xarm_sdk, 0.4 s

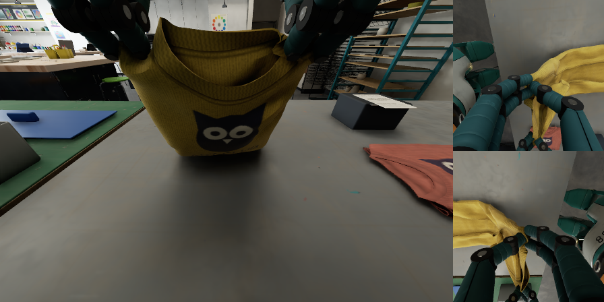R 333 -63 201, -9 6 -99, -99 -13 8, 0, tips 0 -11 144, 12 2 146, -12 1 146. L 334 78 203, -9 -5 -100, 99 -12 -8, 0, tips 0 9 145, 12 -2 146, -12 0 147. Base. Head 0 35. Camera 192 0 196, 82 0 -57, 0 -100 0
right.set_servo_cartesian([333.4, -62.5, 201.5, 175.5, 3.9, -82.7])
right.set_gripper_position(0)
right.move_thumb(0.0, -11.3, 144.2)
right.move_index(11.5, 1.9, 145.8)
right.move_middle(-11.5, 1.0, 146.2)
left.set_servo_cartesian([334.0, 78.2, 202.8, -175.4, 3.3, 83.3])
left.set_gripper_position(0)
left.move_thumb(0.0, 9.2, 144.6)
left.move_index(11.5, -2.0, 145.9)
left.move_middle(-11.5, 0.2, 146.6)
base.move(0.0, 0.0, 0.0)
head.move(0.0, 35.0)

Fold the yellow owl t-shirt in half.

right.set_servo_cartesian([336.2, -62.6, 204.5, 175.2, 4.0, -82.8])
right.move_thumb(0.0, 13.5, 129.8)
right.move_index(11.5, -17.7, 134.2)
right.move_middle(-11.5, -20.0, 133.6)
left.set_servo_cartesian([336.9, 77.9, 205.7, -175.2, 3.3, 83.3])
left.move_thumb(0.0, -16.3, 129.4)
left.move_index(11.5, 17.8, 134.2)
left.move_middle(-11.5, 21.2, 133.8)
base.move(0.0, -0.1, 0.0)
